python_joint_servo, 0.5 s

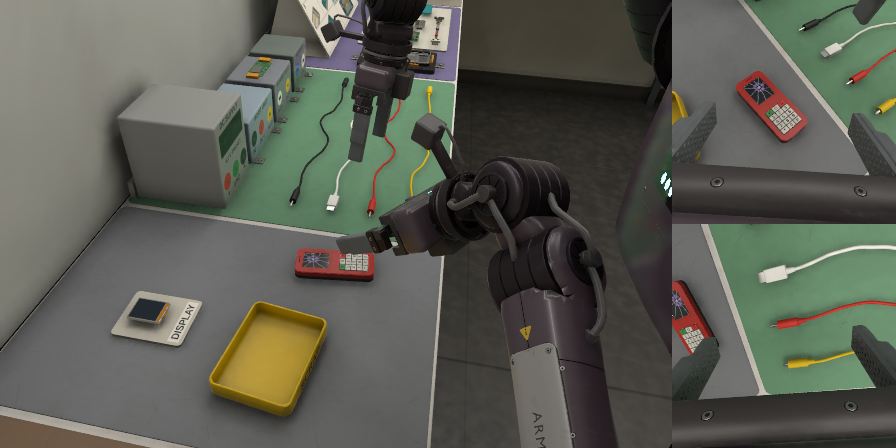R joints 55 105 -61 120 -71 11 128, 345 -427 117, 13 17 -98, -32 -93 -20, 110. L joints 28 5 -83 115 19 -75 26, 331 -223 123, 53 -56 -64, -73 -69 0, 110. Torso joints 697. Base. Camera 376 280 544, 2 -76 -65, -100 -4 1
right.servo_j([0.957, 1.827, -1.070, 2.089, -1.238, 0.195, 2.237])
right.gripper.move(0.110)
left.servo_j([0.494, 0.084, -1.455, 2.014, 0.332, -1.305, 0.456])
left.gripper.move(0.110)
torso.move(0.697)
base.move(0.000, 0.000, 0.000)

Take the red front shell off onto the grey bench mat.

right.servo_j([1.308, 1.684, -1.403, 2.171, -1.256, 0.073, 2.326])
left.servo_j([0.496, 0.083, -1.455, 2.015, 0.332, -1.308, 0.456])
torso.move(0.696)
